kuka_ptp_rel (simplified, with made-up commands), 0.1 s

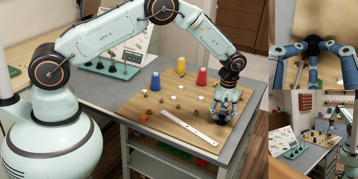R joints 44 56 74 4 46 -123, 439 -430 40, 0 -1 -100, 22 97 -1, 24, tips 0 -20 146, 17 10 146, -17 10 146. Torso joints 317. Base. Camera -457 -629 707, 69 49 -53, 57 -82 -2

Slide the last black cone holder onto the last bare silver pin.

PTP_REL {A1 -0.68, A2 -1.65, A3 1.74, A4 -0.07, A5 -0.14, A6 0.72}
GRIP(8.9)
